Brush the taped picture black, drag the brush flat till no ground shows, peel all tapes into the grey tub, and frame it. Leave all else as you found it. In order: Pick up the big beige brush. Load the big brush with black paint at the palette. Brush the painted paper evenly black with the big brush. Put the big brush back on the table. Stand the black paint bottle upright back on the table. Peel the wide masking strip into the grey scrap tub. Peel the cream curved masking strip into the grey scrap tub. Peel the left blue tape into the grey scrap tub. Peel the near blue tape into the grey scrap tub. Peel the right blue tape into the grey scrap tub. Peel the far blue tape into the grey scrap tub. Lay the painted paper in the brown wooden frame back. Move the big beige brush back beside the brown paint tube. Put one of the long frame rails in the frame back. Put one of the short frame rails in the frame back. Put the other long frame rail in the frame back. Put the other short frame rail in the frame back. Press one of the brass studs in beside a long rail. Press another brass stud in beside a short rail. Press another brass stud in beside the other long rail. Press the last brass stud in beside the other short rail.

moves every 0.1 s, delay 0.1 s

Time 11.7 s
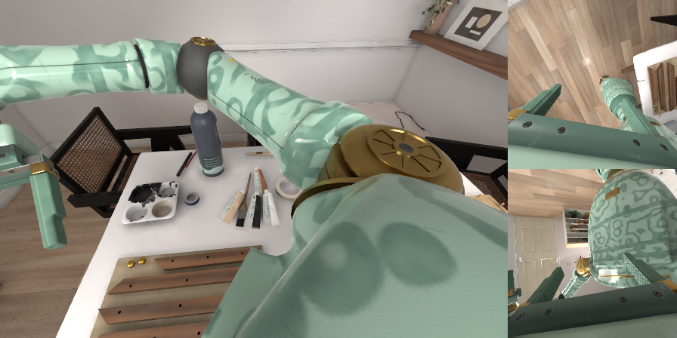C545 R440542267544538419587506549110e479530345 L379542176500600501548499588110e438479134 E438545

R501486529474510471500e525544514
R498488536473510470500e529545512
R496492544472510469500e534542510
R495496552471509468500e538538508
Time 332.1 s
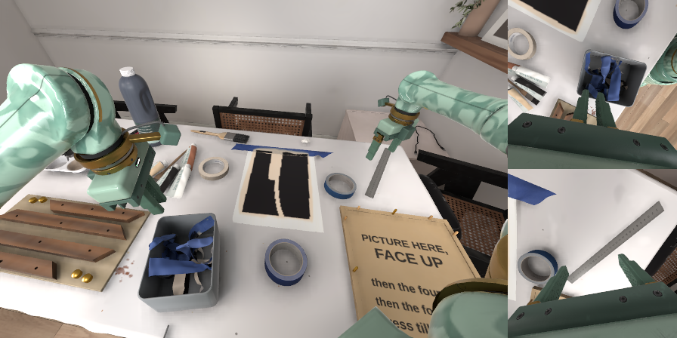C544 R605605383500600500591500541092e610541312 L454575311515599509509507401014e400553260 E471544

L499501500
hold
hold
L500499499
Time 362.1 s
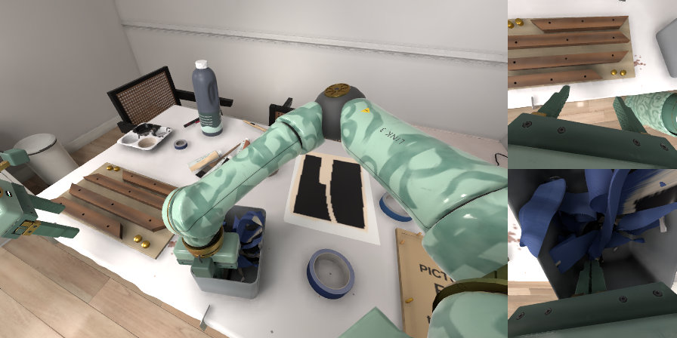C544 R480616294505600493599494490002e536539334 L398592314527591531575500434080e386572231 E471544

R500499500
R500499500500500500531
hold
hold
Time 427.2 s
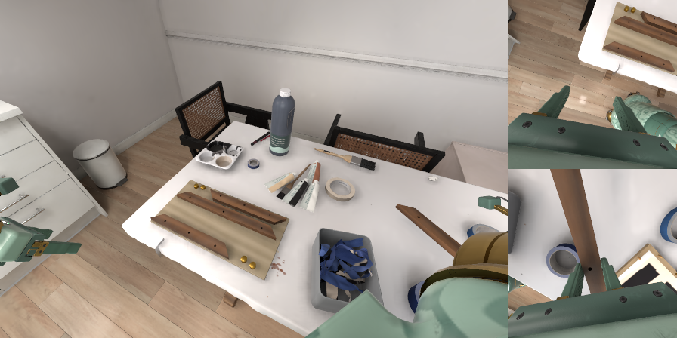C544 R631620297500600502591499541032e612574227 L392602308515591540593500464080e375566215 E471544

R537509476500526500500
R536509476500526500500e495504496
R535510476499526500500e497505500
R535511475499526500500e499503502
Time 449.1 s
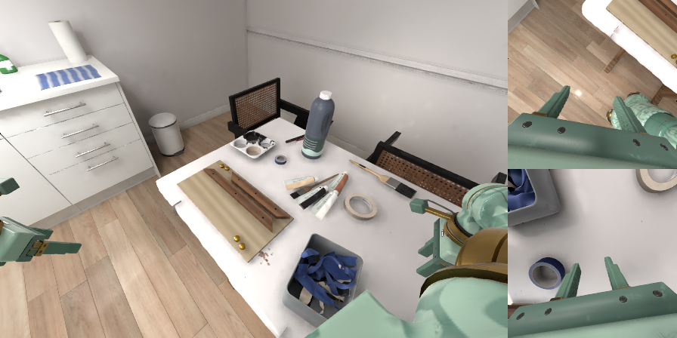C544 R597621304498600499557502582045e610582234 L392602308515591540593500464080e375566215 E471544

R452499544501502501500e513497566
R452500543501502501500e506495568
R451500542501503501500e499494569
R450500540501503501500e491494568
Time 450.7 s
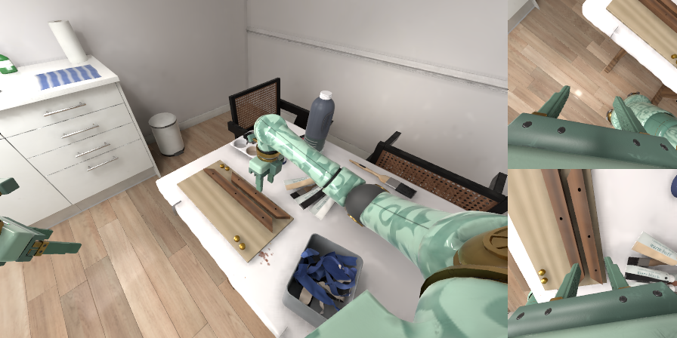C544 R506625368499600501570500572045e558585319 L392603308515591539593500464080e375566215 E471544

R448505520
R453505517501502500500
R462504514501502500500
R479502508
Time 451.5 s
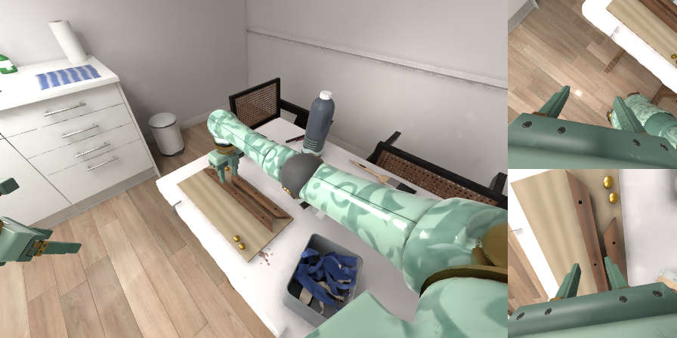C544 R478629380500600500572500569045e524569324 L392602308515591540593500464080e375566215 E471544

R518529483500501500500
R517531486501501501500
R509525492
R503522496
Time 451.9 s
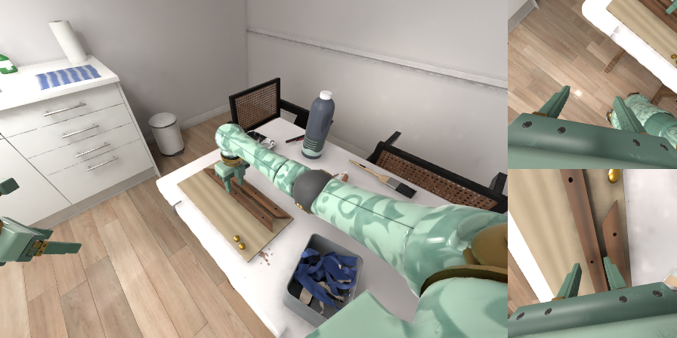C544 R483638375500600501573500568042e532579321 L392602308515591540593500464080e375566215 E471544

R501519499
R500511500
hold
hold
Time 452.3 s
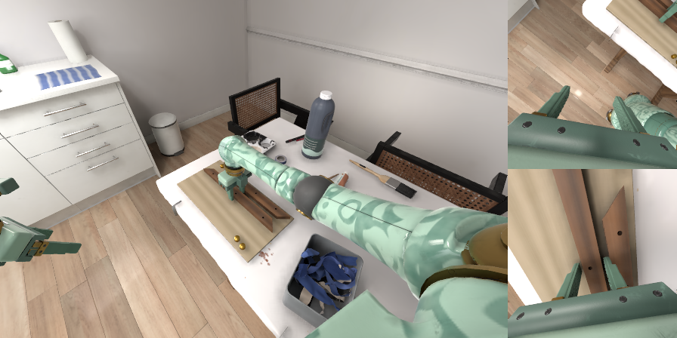C544 R484646374500600501573500568042e532580320 L392603308515591540593500464080e375566215 E471544

R500499500500500500460
R501499500500500500460
R500499500500500500469
hold
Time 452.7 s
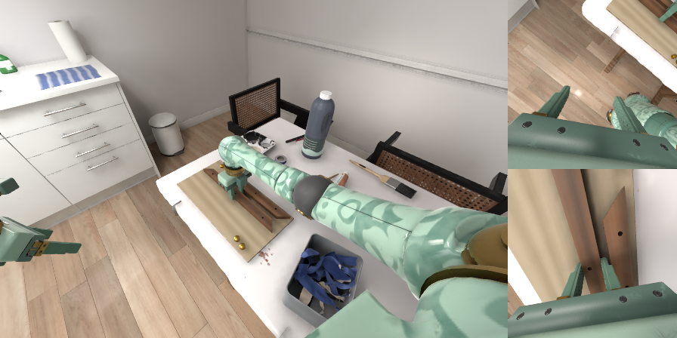C544 R484646374500600501573500568031e532580320 L392603308515591540593500464080e375566215 E471544

R500499499
hold
hold
hold
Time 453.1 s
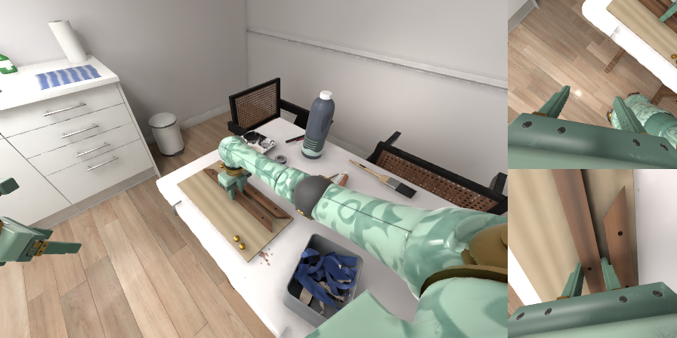C544 R484646374500600501573500568032e531580320 L392603308515591540593500464080e375566215 E471544

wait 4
R500482499
R500465499
R501459499
R504460498499502500500
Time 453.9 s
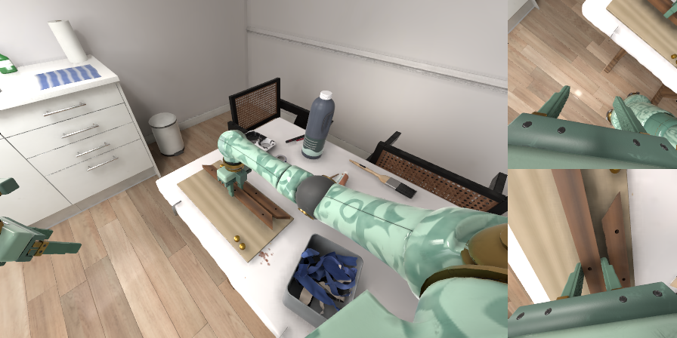C544 R484639374500600501573500568032e533581320 L392603308515591540593500464080e375566215 E471544

R521467493499511500500
R541475487499521501500e542515497
R551481483499526501500e552515495
R551482482498527501500e554507497
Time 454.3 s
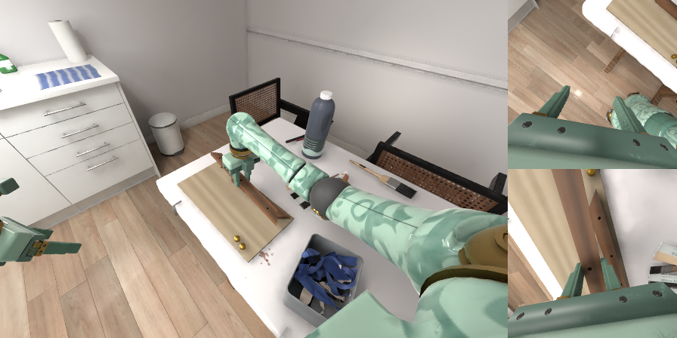C544 R496624370498600501586501551032e550585320 L392603308515591540593500464080e375566215 E471544

R550483481498527501500e561494501
R550484480498527500500e565485499
R550486478497526501500e562483494
R550487477497526501500e559483488
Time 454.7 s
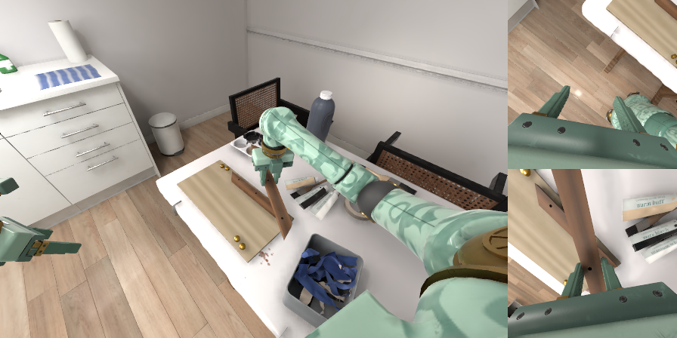C544 R515618363497600501599502517032e571583319 L392603308515591540593500464080e375566215 E471544

R549488476498527501500e557481483
R549490475498527501500e556477478
R548491474498527501500e554472474
R547492474498526501500e550470470
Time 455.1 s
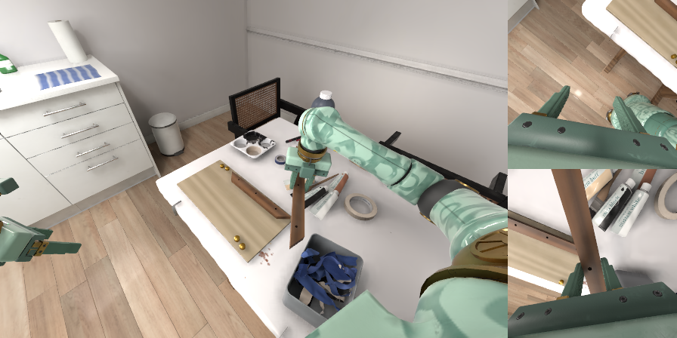C544 R539612351495600501596505471032e602571308 L392602308515591540593500464080e375566215 E471544

R543494475498524501500e543470469
R537495476498521501500e533481467
R536496476498521501500e524499460
R539497473498523501500e518510452
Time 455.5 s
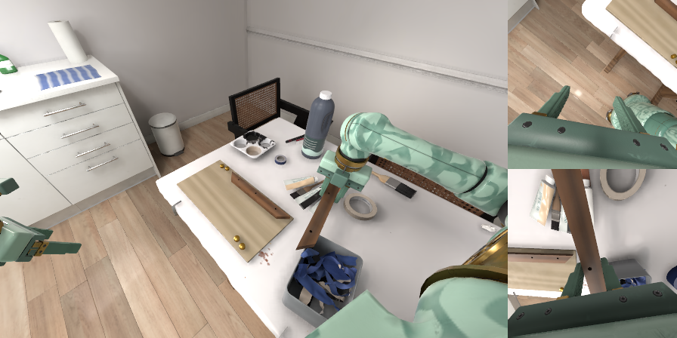C544 R555610342493600501582507443032e615564297 L392602308515591540593500464080e375566215 E471544

R543497471498525500500e515513446
R545498468498527500500e510512442
R544500466498527500500e506510440
R543501465497527500500e502507440
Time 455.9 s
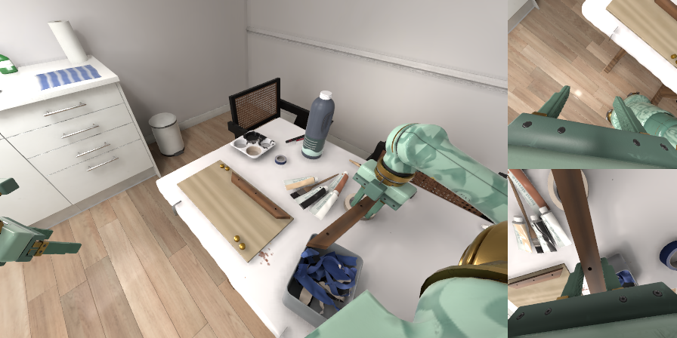C544 R572609329491600502555507416032e621570273 L392603308515591540593500464080e375566215 E471544

R543502464497527501500e497504440
R541502463498527501500e492501441
R540503462498527501500e488499442
R538504461497527501500e483501446
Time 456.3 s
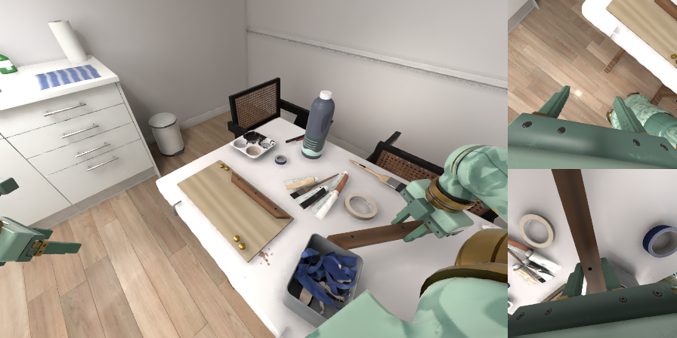C544 R591609313490599503516505401032e620573246 L392602308515591540593500464080e375566215 E471544

R537505459497527501500e479500450
R536506458497526500500e477498454
R535507458497526500500e473502459
R534507457497527501500e471504464
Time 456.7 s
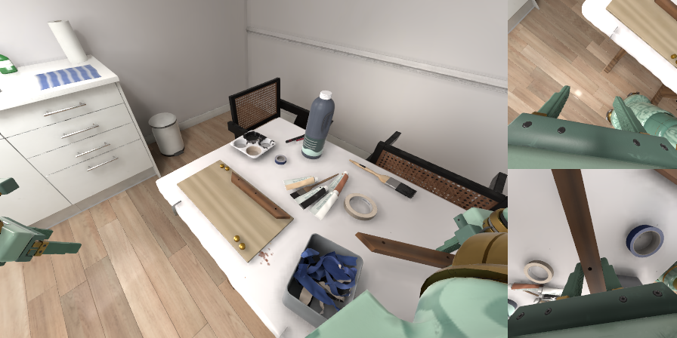C544 R609612294490599504471501404032e607574219 L392602308515591540593500464080e375566215 E471544

R532507455497527501500e472501468
R530508454497527501500e473498471
R528508454497527501500e474498475
R526509453497527501500e475499479
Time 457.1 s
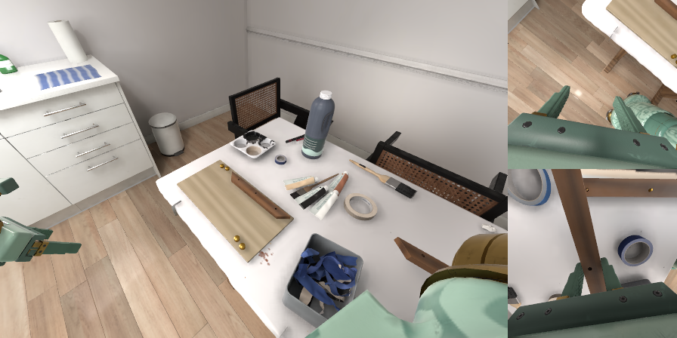C544 R621615277490599504439497421032e598574209 L392602308515591540593500464080e375566215 E471544

R525509452497527500500e476498481
R523509452497526500500e478498484
R521509451497526500500e480498487
R519509450497526500500e481499489
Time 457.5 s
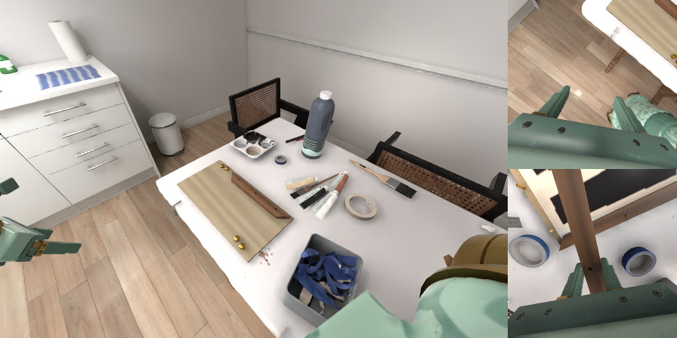C544 R632619256490599505413494452032e587574201 L392602308515591540593500464080e375566216 E471544

R518509449497526500500e484500492
R516509449497527500500e485500493
R514509448497527499500e486499493
R512509447497526499500e487499494
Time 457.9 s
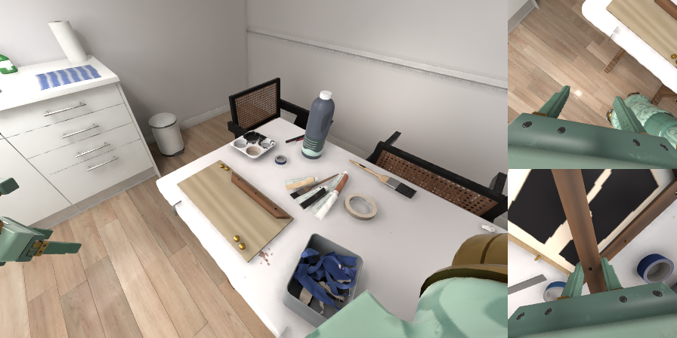C544 R639623233492600504401492491032e580573197 L392602308515591540593500464080e375566216 E471544

R510508446497526499500e490498495
R508508447497526499500e492498496
R507508446497527499500e492499497
R504507445497527498500e493499497
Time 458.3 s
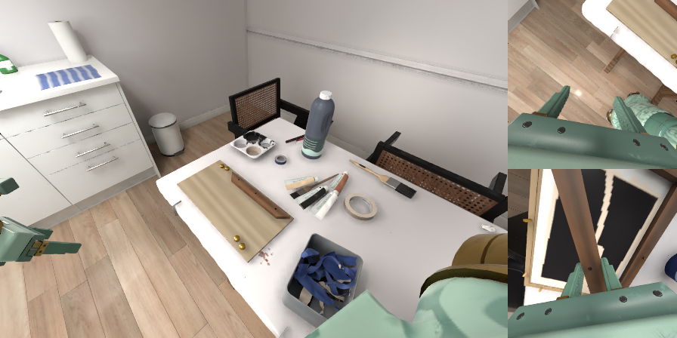C544 R644627210495600503405494531032e575573195 L392602308515591540593500464080e375566216 E471544

R502507445497526498500e495499498
R501506444497526498500
R500505453498522498500
R500502475499512498500
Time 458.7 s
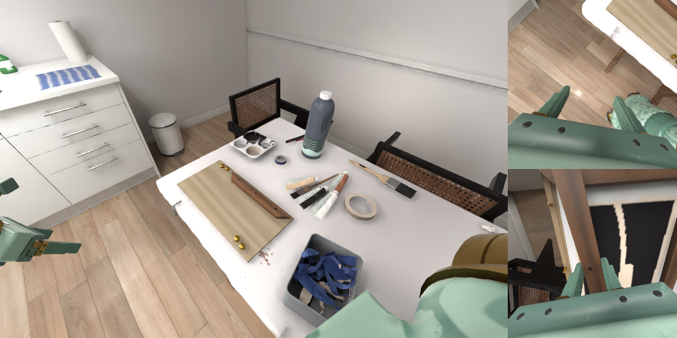C544 R645630185498600502425497567032e574572194 L392602308515591540593500464080e375566216 E471544

R500500494499503499500
hold
hold
hold
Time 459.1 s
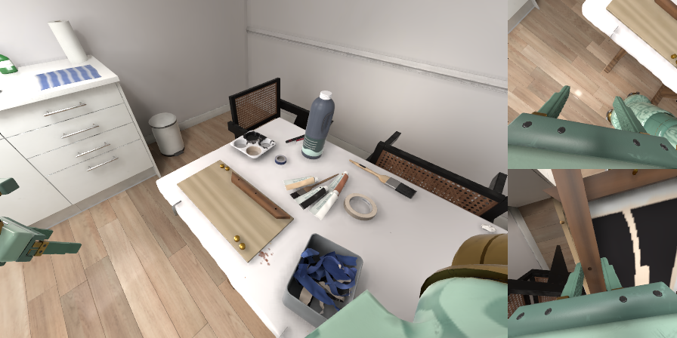C544 R645631179500600501433500574032e574571193 L392603308515591540593500464080e375566215 E471544

hold
hold
R501500500
hold
hold
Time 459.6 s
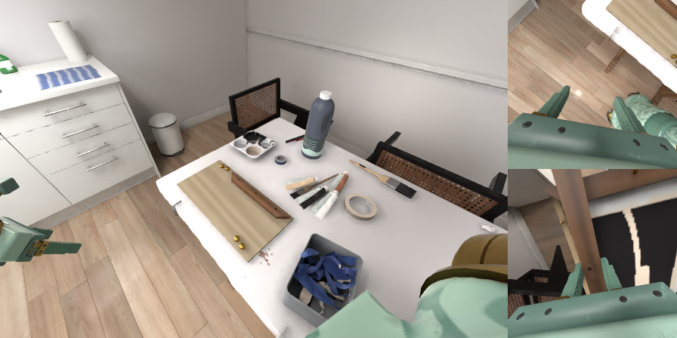C544 R645631179500600501433499574032e574571193 L392602308515591540593500464080e375566216 E471544

R514504503
R527508506
R533510507
R532510506
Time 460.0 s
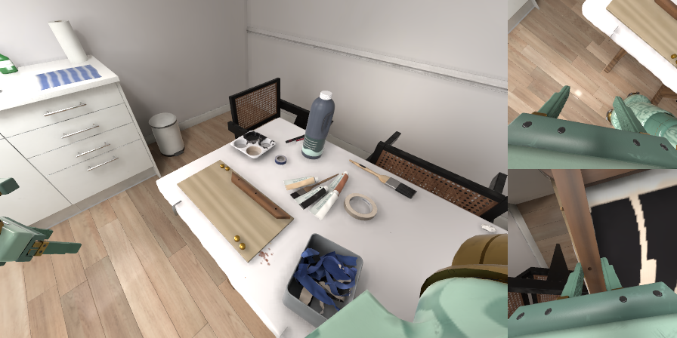C544 R652634180499600501433499574032e580571196 L392602308515591540593500464080e375566216 E471544

R525508504499499499500
R517507503
R509506502
R503505501
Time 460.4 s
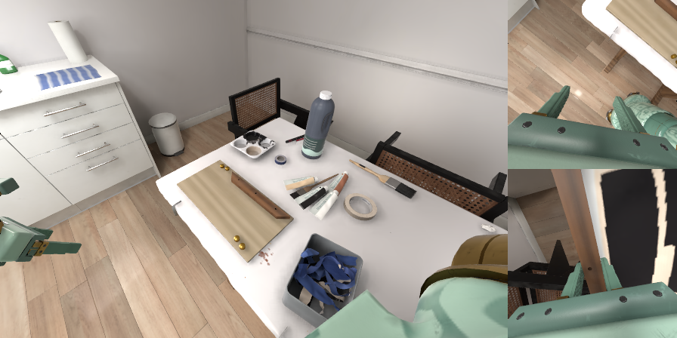C544 R662638182500600500432500573032e594570203 L392602308515591540593500464080e375566216 E471544

R500507500
R500509500
R500506500
hold
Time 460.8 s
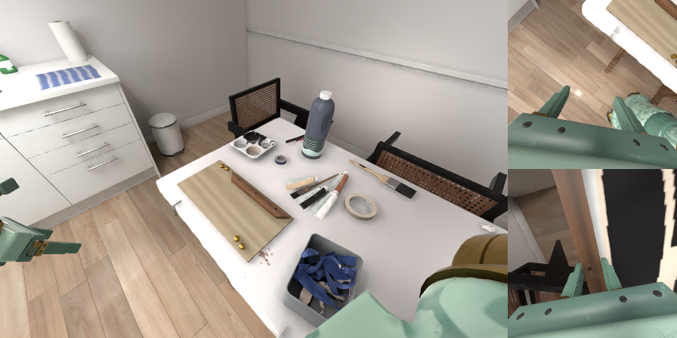C544 R662641182500600500432500573032e595571204 L392602308515591540593500464080e375566216 E471544

hold
R500504500
R500510500
R500511500
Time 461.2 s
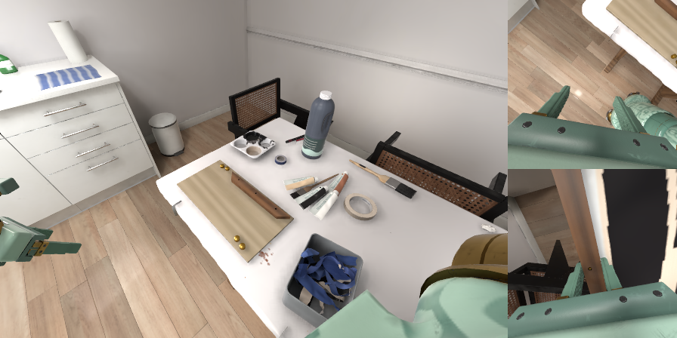C544 R662643182500600500432500573032e596572205 L392602308515591540593500464080e375566216 E471544

R500510500
R500507501
R500507501
hold
hold
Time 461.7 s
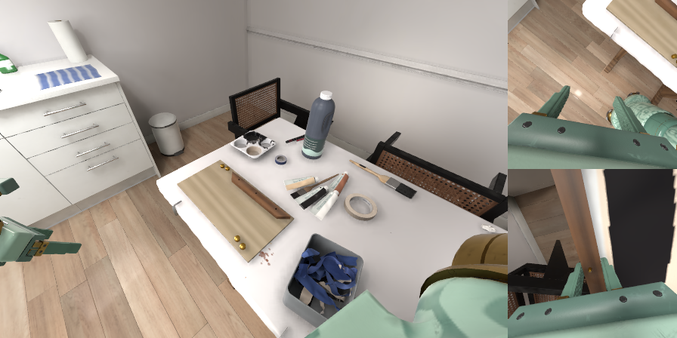C544 R663644182500600500432500573032e597572206 L393603308515591540593500464080e376566215 E471544

R500505501
R500504501500500500510
R500502501
R500495500
R500475499e494497492
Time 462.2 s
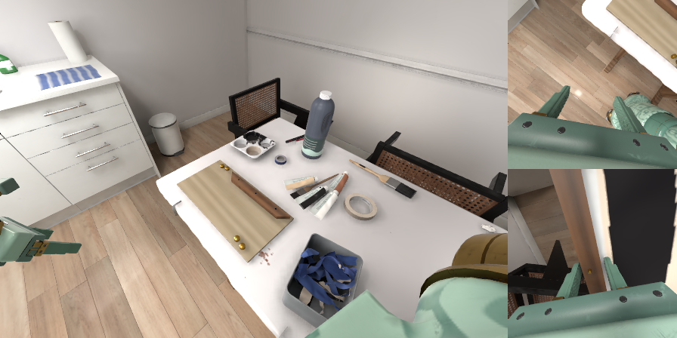C544 R662645182500600500432500573042e596572206 L392602308515591540593500464080e375566216 E471544

R498461503501498500500
R491471522500488501500
R484486541500476502503
R480494550500471503500
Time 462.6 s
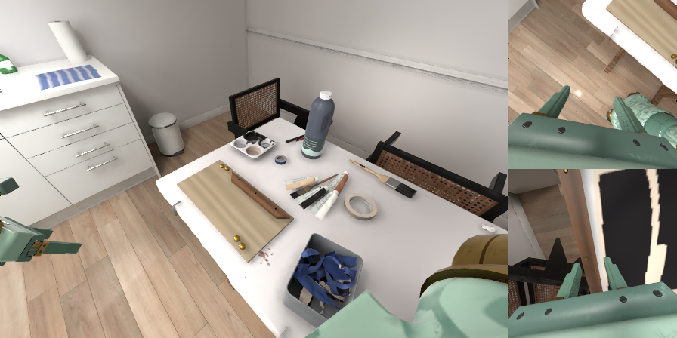C544 R661633186500600500426500568042e590571201 L392602308515591540593500464080e375566216 E471544

R478496551500470503500
R476497551501470502500e484509498
R476497550502471502500e488509500
R475497550502471503500e492507501
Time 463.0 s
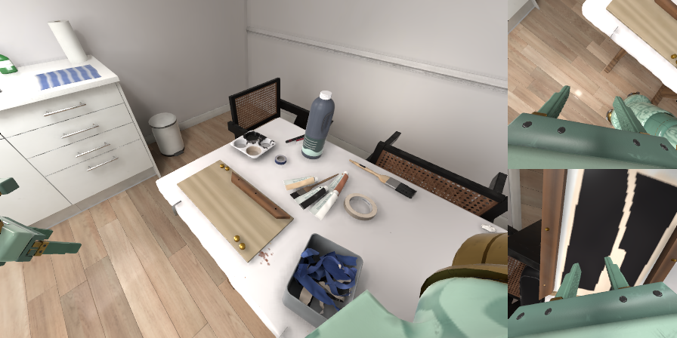C544 R651631208497600498404498529045e581575199 L392602308515591540593500464080e375566216 E471544

R473498550501470503500e495505501
R473498549501470502500e496505502
R472498548502470503500e499506504
R471499548502470503500e502506505
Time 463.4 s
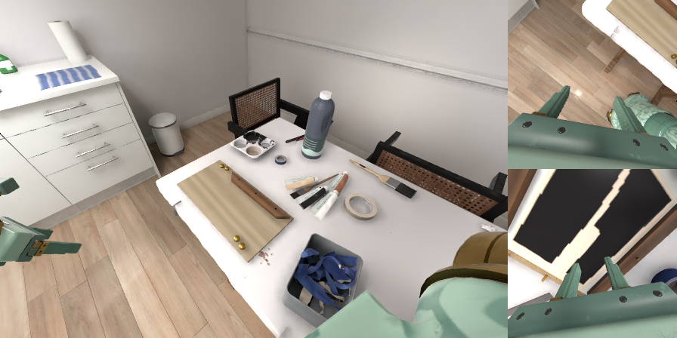C544 R640630230495600497401495485045e578578199 L392603308515591540593500464080e375566216 E471544

R470500547502471502500e504506506
R469499546503471502500e505507508
R468499546503470503500e508508510
R468500546502470502500e511509513
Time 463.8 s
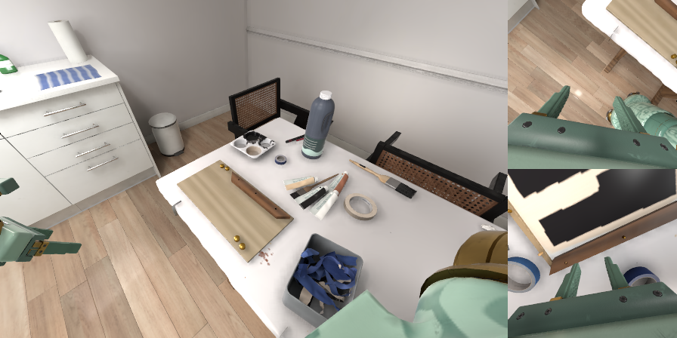C544 R627630250493600497418493444045e579581202 L392602308515591540593500464080e375566215 E471544

R468500545502471502500e513510515
R467500544503471502500e515509517
R466500543503471502500e516510520
R465500543503471502500e518511524
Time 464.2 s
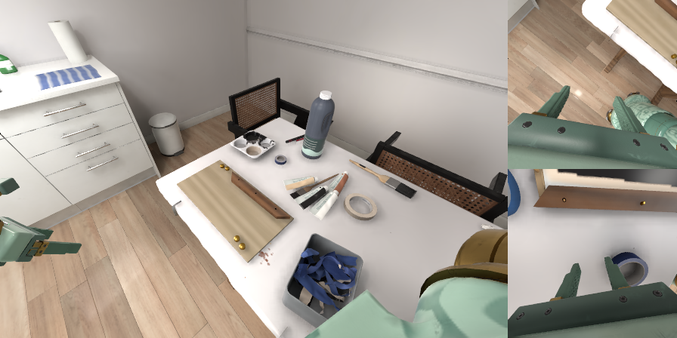C544 R613630270492600497451493413045e585585208 L392603308515591539593500464080e375566216 E471544

R464500543503471501500e519511528
R464500541503471501500e519511532
R464500541503471501500e520510536
R464500540503471501500e526504540
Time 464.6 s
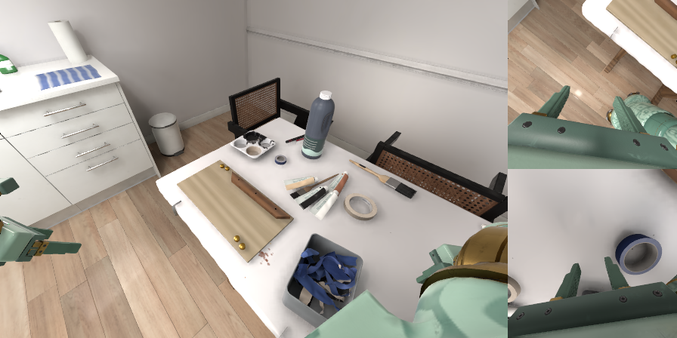C544 R597630289492600497494496400045e593589221 L392602308515591540593500464080e375566216 E471544

R463500540503471501500e524503545
R461501539503471501500e515507550
R461500539503471501500e507510553
R461500539503471501500e502510555
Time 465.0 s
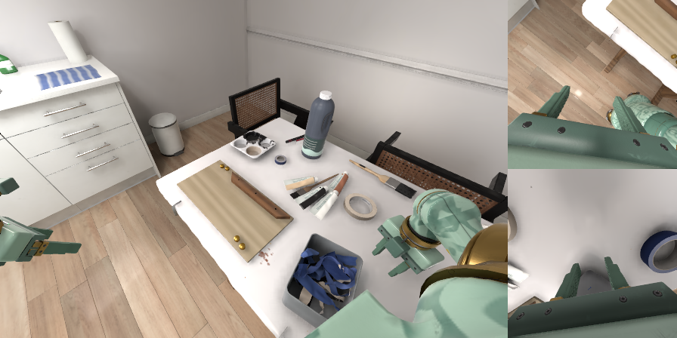C544 R581631307493600497538500408045e603592241 L392602308515591540593500464080e375566216 E471544

R460500538503471501500e496509555
R459499538503471501500e495503556
R459499537503472501500e493499557
R459499537503472501500e483502553
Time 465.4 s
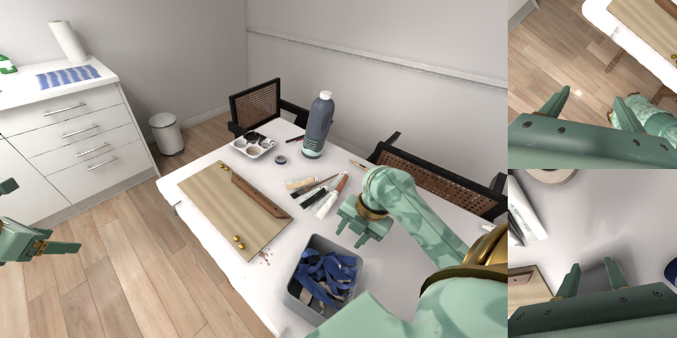C544 R561631326494600497578503438045e602594273 L392603308515591540593500464080e375566216 E471544

R458499537503471501500e471507548
R457499536503471501500e469503546
R456499535502471501500e467500544
R457498535502471500500e460502538
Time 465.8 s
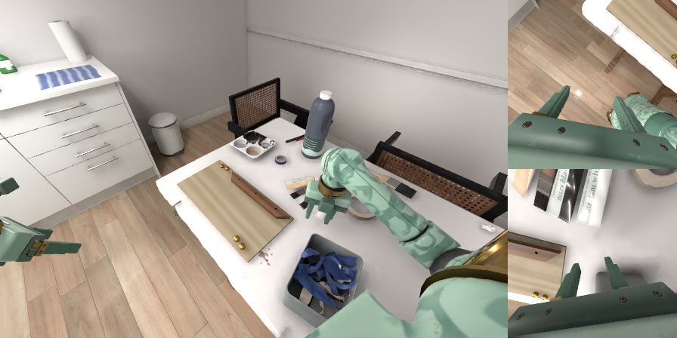C544 R545631340495600498596504473045e593595289 L392602308515591539593500464080e375566215 E471544

R456498534503471500500
R455498533503471501500e456497532
R454498533502471500500
R454497533502471500500
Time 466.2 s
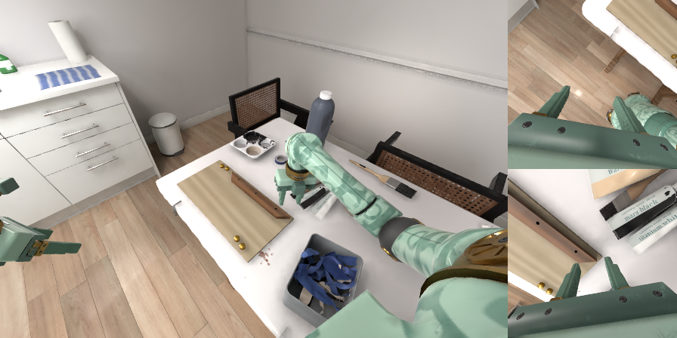C544 R526631356497600498598503517045e575594305 L392602308515591539593500464080e375566215 E471544

R454496532502471500500
R454496531502471500500
R457497528502472500500
R473497517502483500500
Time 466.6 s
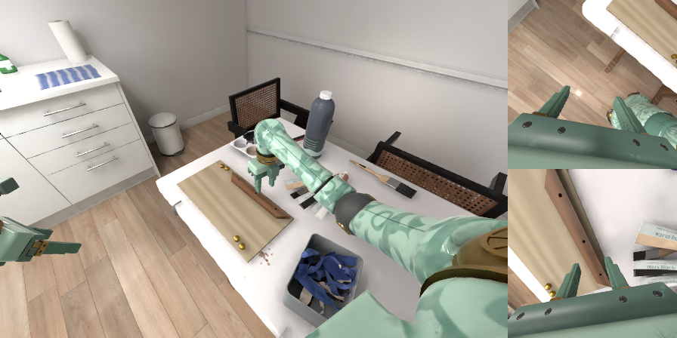C544 R507630370500600498581501558045e553588317 L392602308515591539593500464080e375566215 E471544

R490498505
R498500499501499501500
hold
hold
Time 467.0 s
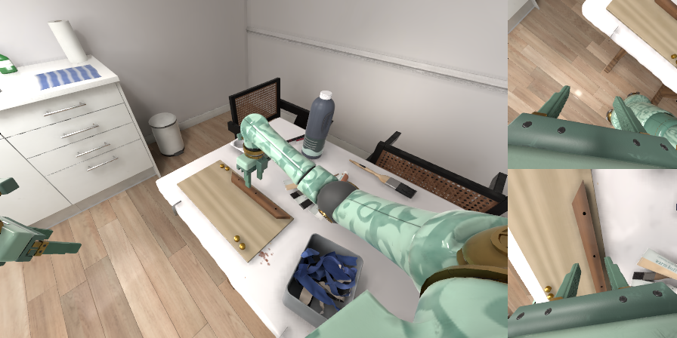C544 R500629375500600500571500570045e545585320 L392602308515591540593500464080e375566215 E471544

hold
hold
R503517496500501500500
R505533493
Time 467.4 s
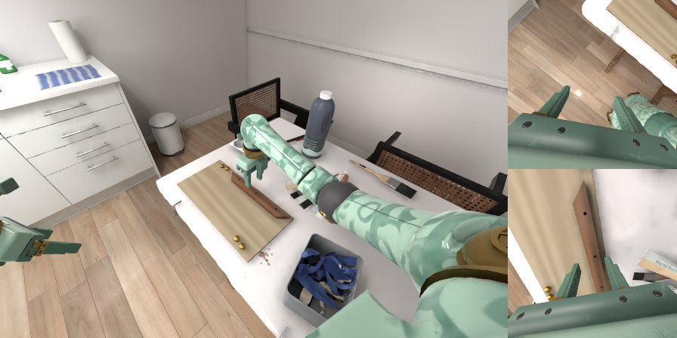C544 R500629375500600500571500570045e546585320 L392602308515591540593500464080e375566215 E471544

R504531495
R501522498
R500517499
R500516499
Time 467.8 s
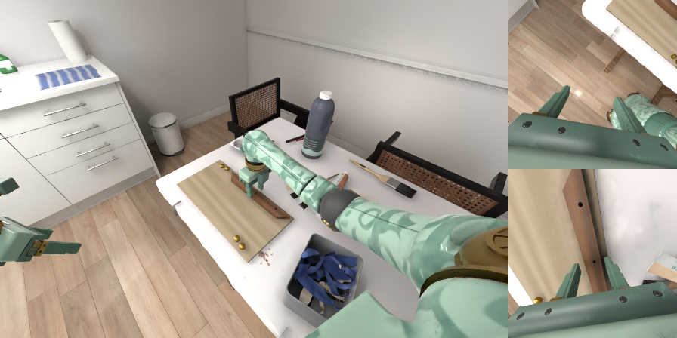C544 R501642373500600500572500569045e547588317 L392602308515591540593500464080e375566215 E471544

R500510499
hold
hold
R500499500500501501460
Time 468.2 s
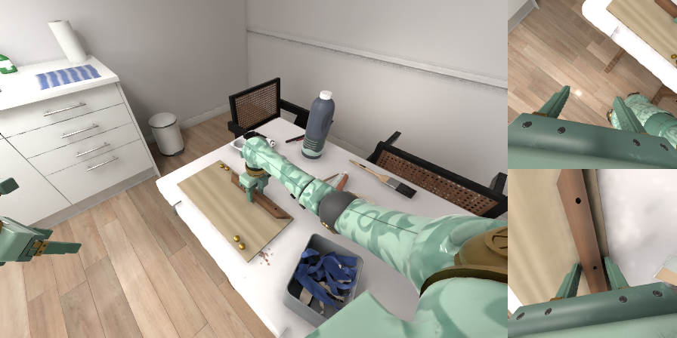C544 R501646372500600500572500570045e546589316 L392602308515591540593500464080e375566215 E471544

R500499500500501500460
R500499500500500500460
hold
hold
